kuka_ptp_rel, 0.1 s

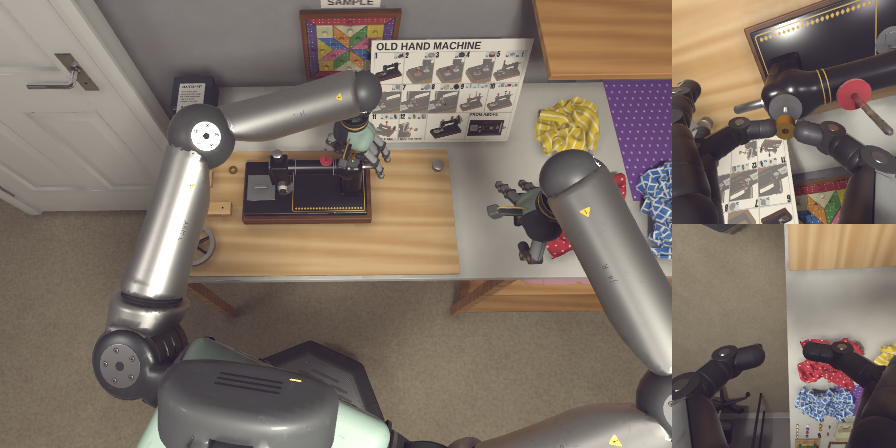R joints 142 33 -133 95 -77 40 113, 544 -270 378, 0 0 -100, 89 45 0, 30, tips 0 -25 129, 23 102 129, 0 23 131, -23 103 129. L joints 114 10 -124 68 -71 34 59, 645 113 241, -1 -2 -100, -5 100 -2, 12, tips 0 17 129, 23 -78 145, 0 -13 130, -23 -78 145. Torso joints 760. Base. Camera 154 -66 1199, 31 14 -94, 40 -92 -1

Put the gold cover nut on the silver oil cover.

R: GRIP(30.8)
L: PTP_REL {A1 -0.23, A2 0.02, A3 -0.03, A4 -0.09, A5 0.13, A6 -0.15, A7 -0.03}
L: GRIP(0.0)
